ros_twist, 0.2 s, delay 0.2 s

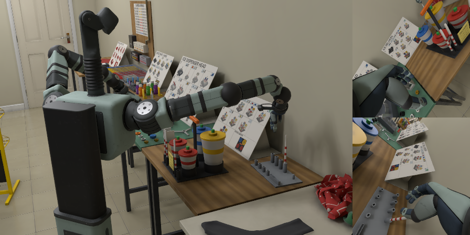R 523 -570 221, 0 1 -100, 95 32 0, 20, tips 13 23 104, 20 56 105, 6 56 105, -8 34 55. L 534 140 228, 3 1 -100, -64 77 -1, 54, tips 13 -6 104, 18 -72 106, 3 -73 105, -10 -73 102. Base. Camera -1095 -905 813, 85 42 -31, 43 -90 -5

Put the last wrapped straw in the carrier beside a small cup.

right_twist: {linear: {x: 0.026, y: -0.053, z: -0.001}, angular: {x: 0.03, y: 0.00, z: -0.18}}
right_gripper: {position: 0.021}
right_thumb: {thumb_x: 0.000, thumb_y: 0.000, thumb_z: 0.000}
right_index: {index_x: 0.000, index_y: 0.000, index_z: 0.000}
right_middle: {middle_x: 0.000, middle_y: 0.000, middle_z: 0.000}
right_ring: {ring_x: 0.000, ring_y: 0.000, ring_z: 0.000}
left_twist: {linear: {x: 0.000, y: 0.000, z: 0.000}, angular: {x: 0.00, y: 0.00, z: 0.00}}
left_gripper: {position: 0.054}
left_thumb: {thumb_x: 0.000, thumb_y: 0.000, thumb_z: 0.000}
left_index: {index_x: 0.000, index_y: 0.000, index_z: 0.000}
left_middle: {middle_x: 0.000, middle_y: 0.000, middle_z: 0.000}
left_ring: {ring_x: 0.000, ring_y: 0.000, ring_z: 0.000}
cmd_vel: {linear: {x: 0.000, y: 0.000}, angular: {z: 0.00}}
